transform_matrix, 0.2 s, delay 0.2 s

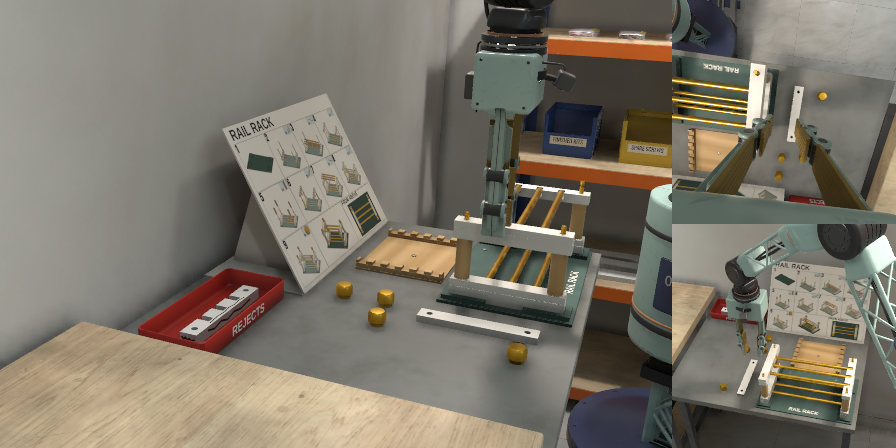R 759 -98 975, -1 0 -100, 94 35 -1, 45. Base. Camera 1700 452 1316, -69 -65 -32, -69 72 3
matrix: -0.353 0.936 -0.015 0.759 0.936 0.353 -0.001 -0.098 0.005 -0.014 -1.000 0.975; gripper: 0.045
base: 0.000 0.000 0.000

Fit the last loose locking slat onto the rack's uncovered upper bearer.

matrix: -0.361 0.933 -0.002 0.794 0.933 0.361 -0.001 -0.094 0.000 -0.003 -1.000 0.886
